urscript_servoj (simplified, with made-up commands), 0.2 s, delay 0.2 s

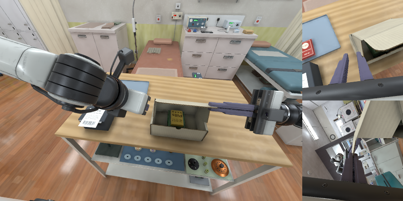R joints 72 68 -86 99 -2 62 20, 427 -130 1015, -5 100 1, -56 -2 -83, 2. L joints 124 42 -108 140 -110 70 91, 424 102 977, 61 -16 -78, -23 -97 3, 24. Torso joints 294. Base. Head 11 43. Camera 151 16 1268, 72 14 -68, 19 -98 0
right: servoj([1.2600, 1.1911, -1.5087, 1.7200, -0.0331, 1.0893, 0.3561])
right: rq_move(252)
left: servoj([2.1607, 0.7365, -1.8864, 2.4469, -1.9217, 1.2239, 1.5942])
left: rq_move(208)
set_torso([0.294])
set_base([0.000, 0.000, 0.0000])
set_head([0.1887, 0.7506])

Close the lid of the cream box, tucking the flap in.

right: servoj([1.1890, 1.1975, -1.4685, 1.7323, -0.0547, 1.0854, 0.0340])
right: rq_move(255)
left: servoj([2.1757, 0.8803, -1.8505, 2.3461, -1.6892, 1.0907, 1.1164])
set_base([0.000, 0.000, -0.0001])
set_head([0.1867, 0.7506])
